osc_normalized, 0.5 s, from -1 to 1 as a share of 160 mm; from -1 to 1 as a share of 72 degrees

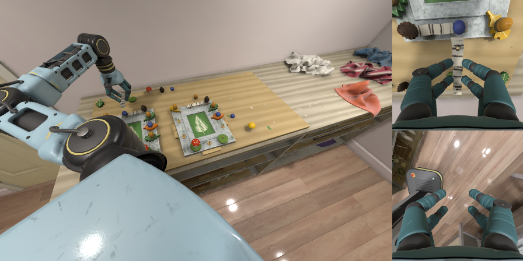R 307 -397 970, 0 0 -100, 19 -98 0, 40, tips 18 -28 131, 19 28 131, -19 28 131, -19 -28 131. L 199 663 937, 0 1 -100, -87 50 1, 14, tips 18 15 130, 19 -15 131, -19 -15 130, -19 15 131. Base. Head 46 53. Camera 102 54 1344, 42 43 -80, 72 -69 0

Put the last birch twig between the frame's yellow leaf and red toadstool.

[0.000, 0.000, 0.000, 0.000, 0.000, 0.000, 0.28, 0.000, 0.000, 0.000, 0.000, 0.000, 0.000, 0.000, 0.000, 0.000, 0.000, 0.000, 0.000, 0.128, -0.364, 0.076, 0.000, 0.000, -0.469, 1.00, 0.000, 0.000, 0.000, 0.000, 0.000, 0.000, 0.000, 0.000, 0.000, 0.000, 0.000, 0.000, 0.000, 0.000, 0.000, 0.000, 0.000]
